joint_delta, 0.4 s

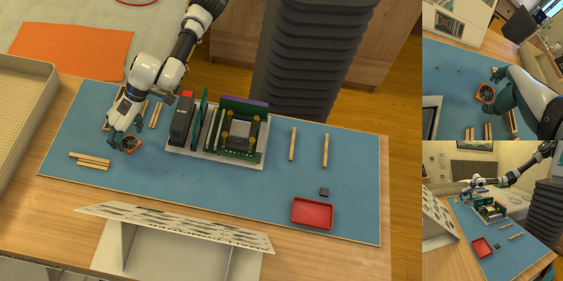R joints 24 35 61 15 -55 28, 509 -581 50, 0 0 -100, 79 -62 0, 62, tips 15 8 125, 24 85 125, 6 85 125, -10 40 66, -21 39 60. Torso joints 454. Base. Camera 1214 -375 1113, -56 2 -83, -3 100 5

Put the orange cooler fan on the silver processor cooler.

R513485444494545481501t500501500i500499500m500500500r500500500l500500500 B500500500
